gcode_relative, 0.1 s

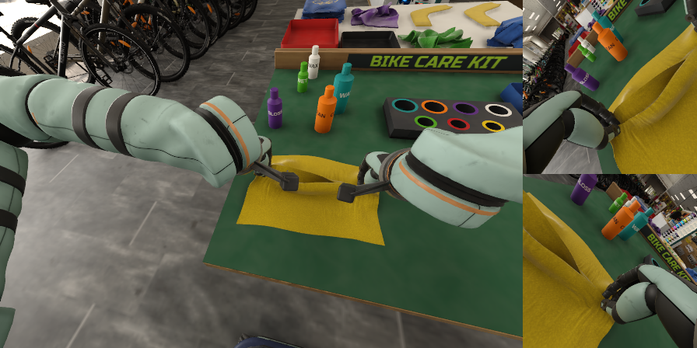R 508 -95 27, 0 0 -100, 100 -1 0, 0, tips 14 42 100, 17 55 105, 3 51 104. L 505 96 43, 0 0 -100, -100 1 0, 0, tips 15 -42 101, 18 -51 106, 3 -55 104. Base. Camera 273 21 358, 58 20 -79, 21 -97 -9

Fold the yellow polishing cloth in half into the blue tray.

T1 G91 G1 X-0.1 Y0.0 Z4.3
T2 G91 G1 X0.5 Y0.0 Z2.5
